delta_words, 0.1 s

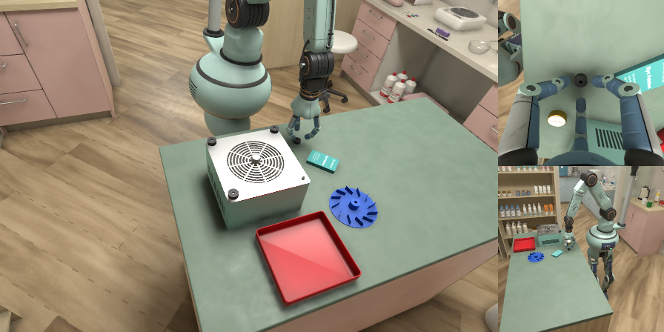R 217 655 762, 0 100 0, 12 -1 -99, 39, tips 0 -28 147, 24 14 147, -24 14 147. Base. Camera 1560, 5 74 67, 100 -7 0

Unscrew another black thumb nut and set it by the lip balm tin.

R left 2 up 39 near 1 cw 23 close 2t500500500i499499500m501500499 B500500500
